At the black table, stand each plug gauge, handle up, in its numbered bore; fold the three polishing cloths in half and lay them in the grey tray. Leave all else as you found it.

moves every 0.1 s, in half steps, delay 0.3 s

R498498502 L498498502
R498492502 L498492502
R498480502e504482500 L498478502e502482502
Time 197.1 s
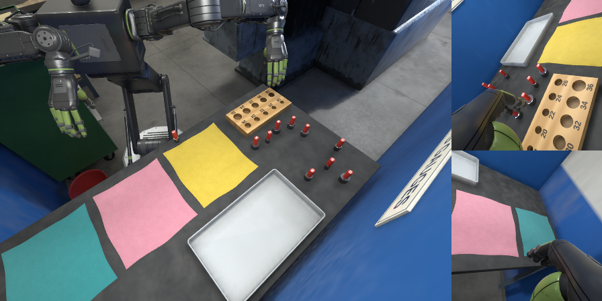C556 R389626364500600500506500400096t515488623i521606624m504606625r487607622l472604602e310581379 L542638433500600501493500600096t515512623i521394624m504394625r487393622l472396602e484571418

R498462502e502464500 L496460502e502466500
R496450502e502454500 L496448502e500456500
R496448502e502454500 L498448502e500456502
R498452502e504456500 L498452502e502458502
R498456502e504458500 L498456502e502460502
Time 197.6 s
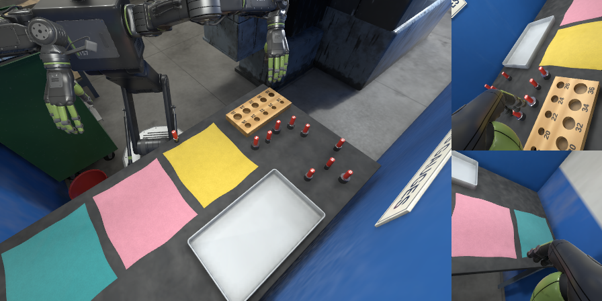C556 R389621364500600500506500400096t515488623i521606624m504606625r487607622l472604602e311576380 L542632433500600501493499600096t515512623i521394624m504394625r487393622l472396602e484567418

R498464502e504462498 L498462502e502464502
R498476502e504472498 L498476502e504472500
hold
hold
hold
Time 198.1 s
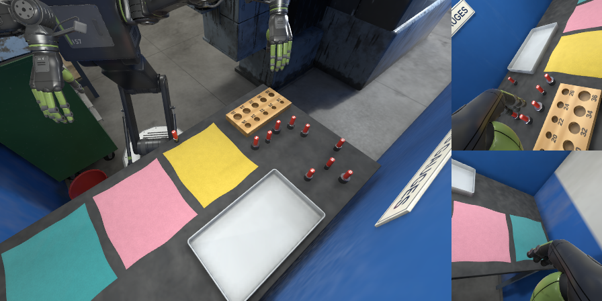C556 R389609363500600500506500400096t515488623i521606624m504606625r487607622l472604602e310565380 L542621433500600501493499600096t515512623i521394624m504394625r487393622l472396602e484555418

hold
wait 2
Li501500500r500508501l500501501
Li502500500m501500500r500538496l502520507
Lm502500500r502563471l505552498
Lr502554450l507562471
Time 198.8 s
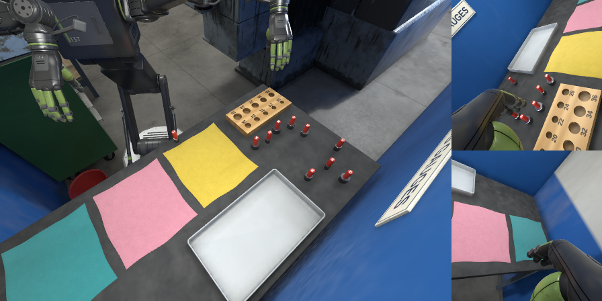C556 R389609364500600500506500400096t515488623i521606624m504606625r487607622l472604602e311563379 L542620433500600501493499600096t515512623i521394624m504394625r487393622l472396602e484554418

Li501500500r502526452l505541452
Lr501505473l502514462
Ll500500482
Lr500500497
hold
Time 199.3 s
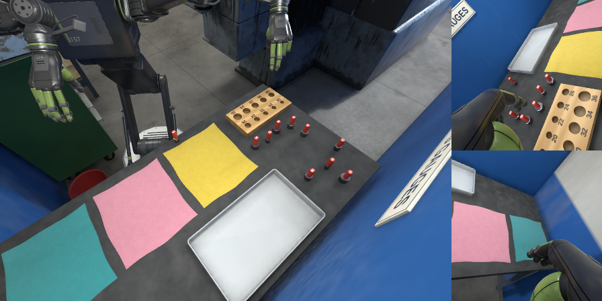C556 R389609364500600500506500400096t515488623i521606624m504606625r487607622l472604602e311563379 L542620433500600501493499600096t515512623i523394624m506394625r489460576l479462578e484554418

L500498502500500498500
L504498504502498496500
L506498504504498494500
L510500502506498492500
L516500502508496490500
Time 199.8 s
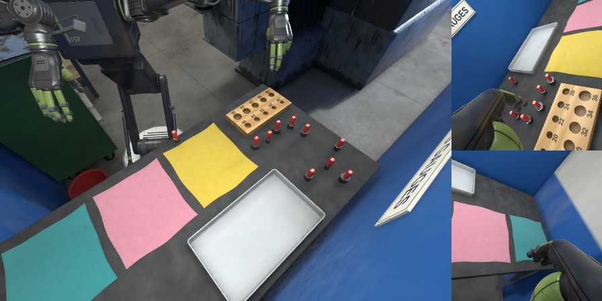C556 R389609364500600500506500400096t515488623i521606624m504606625r487607622l472604602e311563379 L542621433501600501492499600096t515512623i524395624m506394625r490460567l478462560e484554418

L520500505510496486500
L524500505510496484500
L526500505512494482500
L530500505515494480500
L534498507517492478500
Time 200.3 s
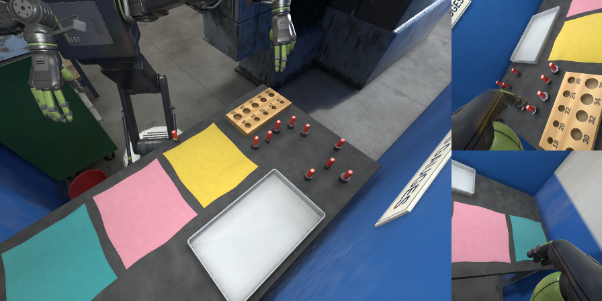C556 R389609363500600500506500400096t515488623i521606624m504606625r487607622l472604602e311563379 L547621434510599509489492599096t515512623i524395624m506394625r490460567l478462560e483555416

L538494507517492474500
L540492507519492473500
L542490507519490471500
L544486507521490469500
L544482507523490469500e485520478
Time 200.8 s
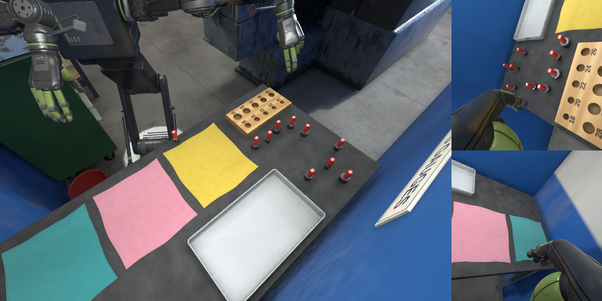C556 R389609363500600500506500400096t515488623i521606624m504606625r487607622l472604602e311563379 L558621436528593525479481596096t515512623i524395624m506394625r490460567l478462560e480559411

L544476507523490467500
L542472507523490465500
L540468505523488461500
L536464503523488461500e475534471
L532460503525488459500e479534475
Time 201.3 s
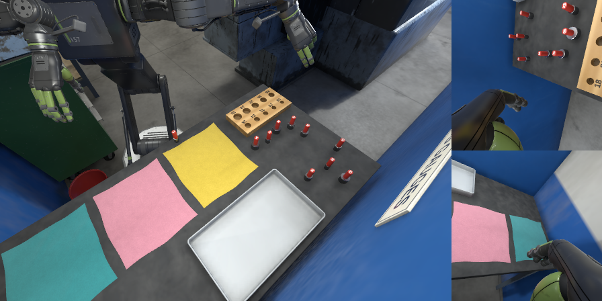C556 R389609364500600500506500400096t515488623i521606624m504606625r487607622l472604602e311563379 L572616439550573546463470588096t515512623i524395624m506394625r490460567l478462560e476565405

L528456501525488457500e479546475
L522452497523486457500e475550475
L514448494523486455500e473548477
L504448490523486455500e473556479
Re502498500 L496450486521486453500e471560481
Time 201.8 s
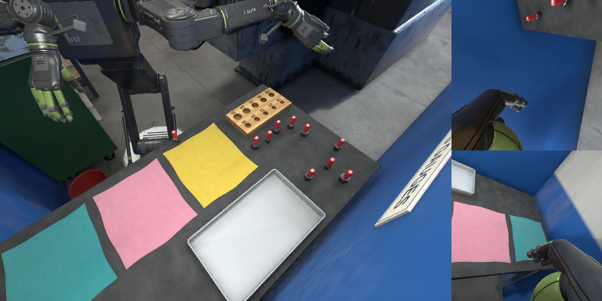C556 R389609363500600500506500400096t515488623i521606624m504606625r487607622l472604602e311563379 L582604440564537567441469575096t515512623i524395624m506394625r490460567l478462560e470575397

L489448478517486450500
L479454471513486450500
L471456463507488448500
L465462453501492448500
L460470439494496446500e468556497
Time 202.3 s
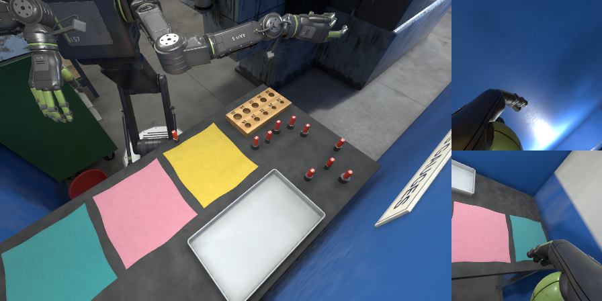C556 R389609364500600500506500400096t515488623i521606624m504606625r487607622l472604602e311563380 L582589435561495579421487560096t515512623i524395624m506394625r490460567l478462560e462589392

L456482429486502446500
L452496423481506447500
L450506419481510449500
L452516423489510452500e493560520
L462518437515500454500e519570537
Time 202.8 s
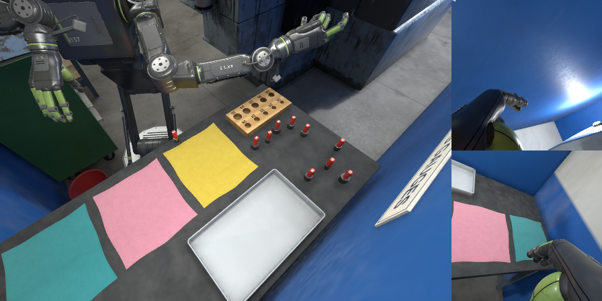C556 R389609363500600500506500400096t515488623i521606624m504606625r487607622l472604602e311563380 L571581419549472582423531556096t515512623i524395624m506394625r490460567l478462560e453605390

L477506463563478456500e556574558
L496482488611448455500
L508468496633426454500
L508470488633418452500
L503484472630418444500
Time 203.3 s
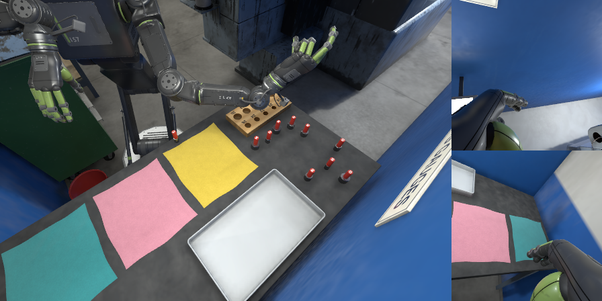C556 R389609363500600500506500400096t515488623i521606624m504606625r487607622l472604602e311563380 L561582401527434570439544566096t515512623i524395624m506394625r490460567l478462560e454622398

L495508456628422432500
L492538446626430422500
L488566440623444411500
L482588433621462405500e555490598
L474592427608486415500e552474579
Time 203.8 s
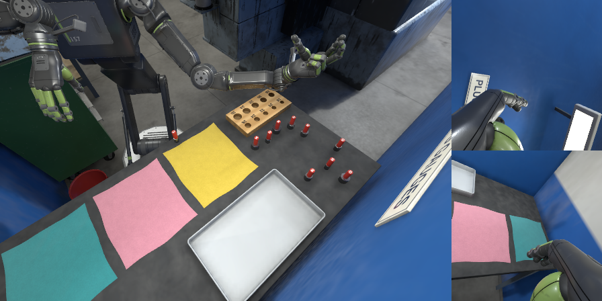C556 R389609364500600500506500400096t515488623i521606624m504606625r487607622l472604602e310563380 L560581388465418455409518538096t515512623i524395624m506394625r490460567l478462560e477633425

L466572427586508444500e545458545
L466540433563520478500e538444515
L470510443548518499500
L475486459540514509500
L485468480540508509500
